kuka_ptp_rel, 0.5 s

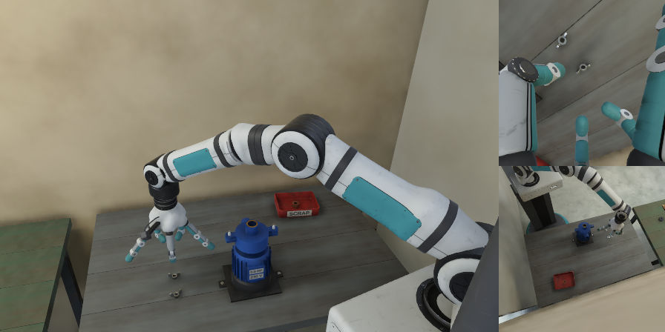R joints -34 60 60 0 60 47, 635 394 124, 0 0 -100, 98 -21 0, 61, tips 0 -47 147, 113 -37 129, 21 28 137, -20 28 135, -108 -35 133. Torso joints 741. Base. Camera -203 558 890, 77 -37 -52, -43 -90 1

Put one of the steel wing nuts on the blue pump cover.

PTP_REL {A1 -0.07, A2 3.01, A3 -1.05, A4 0.00, A5 -1.96, A6 0.06}
GRIP(31.0)
SET_thumb({thumb_x 0.0, thumb_y 16.9, thumb_z -12.0})
SET_middle({middle_x -5.6, middle_y -8.3, middle_z -0.6})
SET_ring({ring_x 5.3, ring_y -7.0, ring_z 0.1})
